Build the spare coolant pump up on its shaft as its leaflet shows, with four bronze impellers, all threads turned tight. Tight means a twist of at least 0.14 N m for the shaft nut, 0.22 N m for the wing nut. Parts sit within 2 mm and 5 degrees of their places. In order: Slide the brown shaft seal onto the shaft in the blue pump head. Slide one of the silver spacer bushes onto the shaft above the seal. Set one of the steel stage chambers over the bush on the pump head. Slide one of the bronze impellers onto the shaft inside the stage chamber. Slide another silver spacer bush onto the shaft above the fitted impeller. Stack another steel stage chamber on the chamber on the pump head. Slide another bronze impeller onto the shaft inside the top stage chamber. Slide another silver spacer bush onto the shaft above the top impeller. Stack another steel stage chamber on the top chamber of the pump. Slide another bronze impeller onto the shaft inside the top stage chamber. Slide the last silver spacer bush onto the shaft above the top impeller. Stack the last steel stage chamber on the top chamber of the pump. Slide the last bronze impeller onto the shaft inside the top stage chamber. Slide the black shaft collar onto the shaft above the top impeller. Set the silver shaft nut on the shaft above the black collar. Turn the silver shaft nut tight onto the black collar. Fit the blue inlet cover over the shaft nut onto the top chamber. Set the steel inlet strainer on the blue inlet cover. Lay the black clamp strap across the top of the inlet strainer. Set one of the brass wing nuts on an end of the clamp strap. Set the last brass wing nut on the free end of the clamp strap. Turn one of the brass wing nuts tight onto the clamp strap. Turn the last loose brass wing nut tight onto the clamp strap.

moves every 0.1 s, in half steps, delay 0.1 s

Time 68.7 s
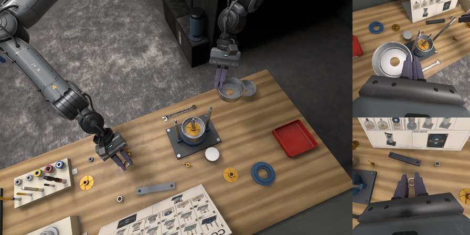C565 R445677282538577448420500440020e368591364 L529648343484577438403500524005e596588435

R591446520
R591446520500498500500
R590446523e550472476
R590448526
R591448527
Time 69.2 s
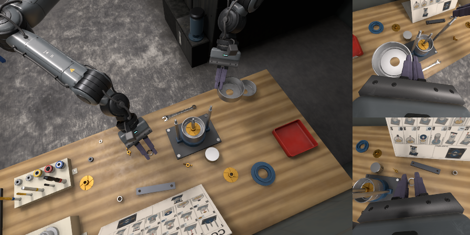C565 R473661289539577449420500440020e382584358 L529648343484577438403500524005e596589435

R591452530500498500500
R590456534
R587462544
R585470554500498500500e560480491
R576486564e559484492
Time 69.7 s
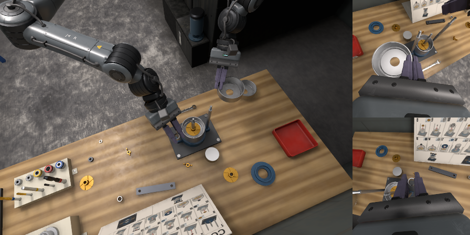C565 R495650299539577449421500439020e396580354 L529648343484577438403500524005e596588435

R561500569
R540512563
R524516550502498499500
R510518531
R506514516
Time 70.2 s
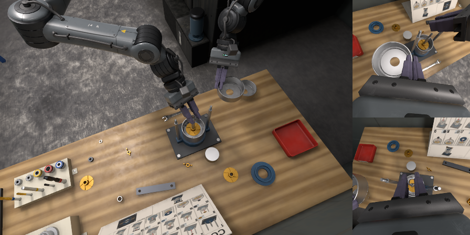C565 R507652315540577450422500438020e407580353 L529648343484577438403500524005e596588435

R502510506
R501506502
hold
hold
hold
R499512498
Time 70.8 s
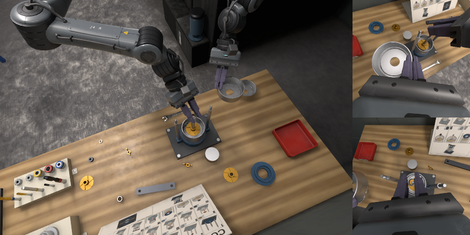C565 R507654316540577450422500438020e407580353 L529648343484577438403500524005e596588435

R499526498498500501500
R500536500
R500538500
R499536498
R499528498
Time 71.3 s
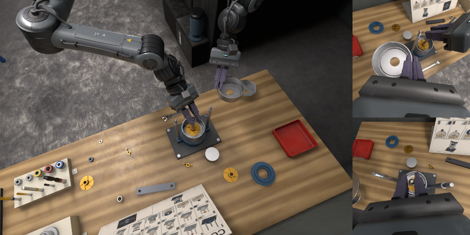C565 R507662316540577450422500438020e408585353 L529648343484577438403500524005e597588435

R500538500
R500550500
R500550500
R500540500e510514502
R500528500e504506499
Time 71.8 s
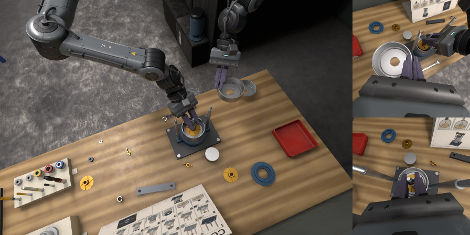C565 R507674316540577450422500438020e409591353 L529648343484577438403500524005e596588435

R502516499e503508500
hold
hold
R500502500500500500513
hold
hold
